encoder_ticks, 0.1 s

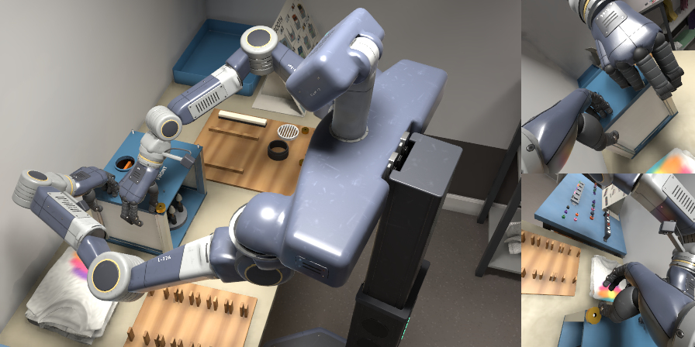R joints 12 94 -104 79 109 -42 -20, 478 100 1016, -1 0 -100, 19 98 0, 30, tips 15 27 124, 23 72 125, 6 72 125, -10 40 66, -21 39 60. L joints 23 71 -61 40 105 -86 -84, 600 105 1006, -1 -23 -97, 7 97 -23, 35, tips 15 -22 124, 21 -72 126, 4 -72 125, -12 -72 121, -27 -73 109. Torso joints 645. Base. Camera -188 720 2055, 34 -61 -72, -88 -48 0
2182,3121,867,2944,3294,1570,1820,30,15,27,124,23,72,125,6,72,125,-10,40,66,-21,39,60,2304,2857,1357,2498,3246,1071,1093,35,15,-22,124,21,-72,126,4,-72,125,-12,-72,121,-27,-73,109,645,0,0,2048

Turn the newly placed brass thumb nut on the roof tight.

2206,3124,864,2952,3312,1570,1792,35,12,22,124,23,72,125,6,72,125,-10,40,66,-21,39,60,2302,2855,1351,2494,3238,1074,1093,33,15,-22,124,21,-70,125,4,-70,126,-12,-72,121,-27,-73,109,644,0,0,2048
